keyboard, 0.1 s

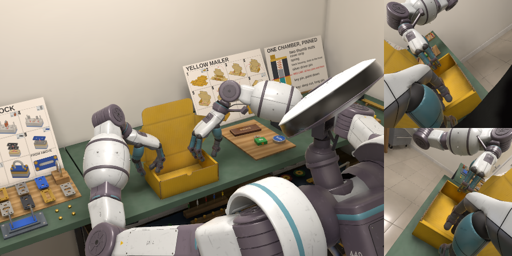R 10 891 1542, 0 100 0, -90 0 -44, 32, tips 21 32 153, 30 84 154, 6 85 155. L -197 881 1439, 0 100 2, -90 1 -44, 25, tips 21 -32 153, 30 -84 155, 6 -70 148. Base. Camera 1849, -2 45 89, 100 5 0

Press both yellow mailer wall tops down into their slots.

R> x1 L> z17 middle 0 -3 0
